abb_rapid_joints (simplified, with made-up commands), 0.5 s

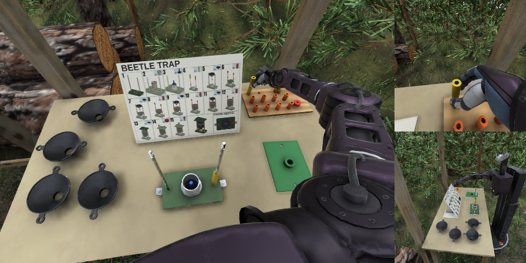R joints 55 59 -79 48 100 -16 35, 592 -487 81, 40 39 -83, 70 -71 0, 27, tips 13 19 105, 20 59 105, 5 58 106, -8 34 55, -18 33 50. Torso joints 665. Base. Camera 116 -30 633, 51 -20 -84, -37 -93 0
MoveAbsJ [55.1,59.4,-78.7,48.5,100.4,-15.7,35.4], v10, fine, tool0;
g_MoveTo 26.5;
Set_thumb [12.9,19.1,104.6];
Set_index [20.0,58.9,105.0];
Set_middle [5.5,57.5,105.6];
Set_ring [-8.3,34.0,55.2];
Set_little [-17.9,32.8,49.6];
Set_torso [664.9];
Set_base [0.0,0.0,0.0];

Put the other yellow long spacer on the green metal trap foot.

MoveAbsJ [54.5,58.1,-77.9,46.9,100.9,-15.6,34.2], v20, fine, tool0;
g_MoveTo 10.0;
Set_thumb [13.0,27.7,104.7];
Set_index [20.0,51.0,105.7];
Set_middle [5.5,46.4,105.7];
Set_ring [-8.3,34.2,54.5];
Set_little [-17.7,32.8,49.8];
Set_base [-0.1,0.2,0.0];
